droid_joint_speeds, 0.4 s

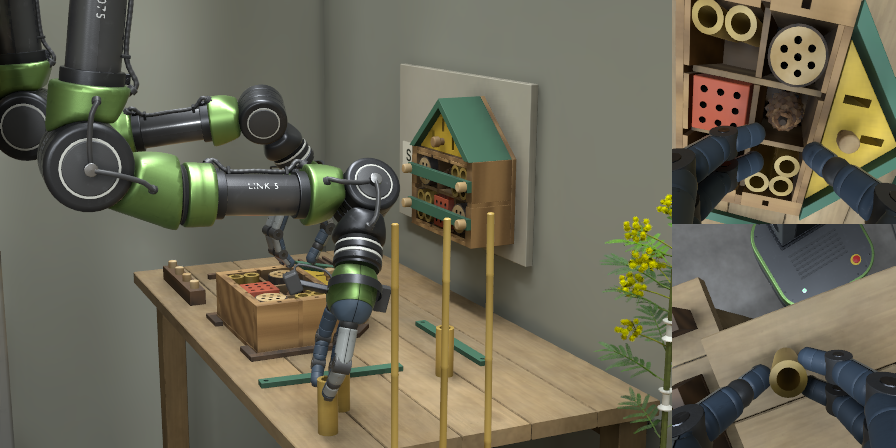R joints 14 -16 102 -36 -104 -87, 271 -323 68, -20 13 -97, 43 90 3, 19, tips 0 -17 146, 12 19 147, -12 18 147. L joints -28 -4 102 -15 -64 -154, 453 48 124, -5 0 -100, 100 -8 -5, 27, tips 0 22 145, 12 -22 147, -12 -22 147. Torso joints 828. Base. Camera -424 -1413 555, 53 82 -22, 84 -55 -1

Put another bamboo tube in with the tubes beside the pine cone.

[0.00, -0.02, 0.30, -0.05, -0.23, -0.17, 0.98, 0.000, 0.012, -0.010, 0.000, -0.005, -0.006, 0.000, -0.006, -0.006, 0.56, -0.20, 0.21, 0.01, -0.05, -0.01, 0.78, 0.000, 0.000, 0.000, 0.000, 0.000, 0.000, 0.000, 0.000, 0.000, 0.000, 0.000, 0.000, 0.000]
